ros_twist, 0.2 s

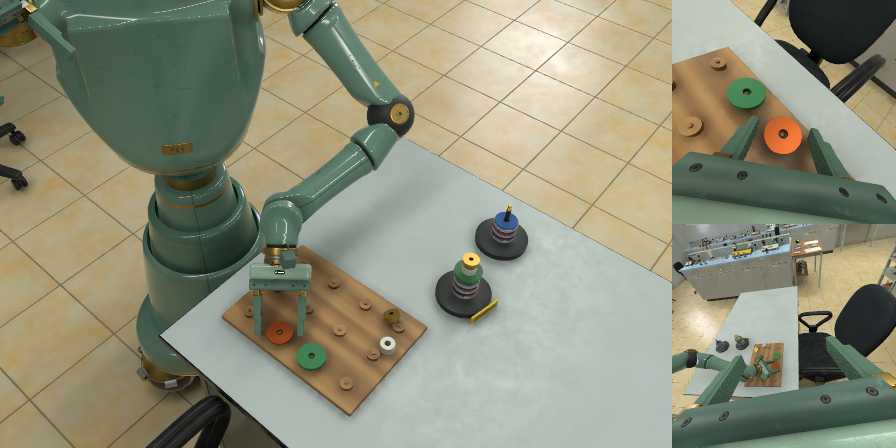R 411 -130 580, 59 65 -48, 75 -66 4, 110. L 499 147 33, 73 -16 -66, -21 -98 1, 67. Base. Camera 1210 119 1106, -66 12 -74, 19 98 0

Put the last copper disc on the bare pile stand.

right_twist: {linear: {x: 0.000, y: 0.000, z: 0.000}, angular: {x: 0.00, y: 0.00, z: 0.00}}
right_gripper: {position: 0.110}
left_twist: {linear: {x: 0.003, y: -0.002, z: -0.005}, angular: {x: 0.00, y: 0.00, z: 0.00}}
left_gripper: {position: 0.067}
cmd_vel: {linear: {x: 0.000, y: 0.000}, angular: {z: 0.00}}
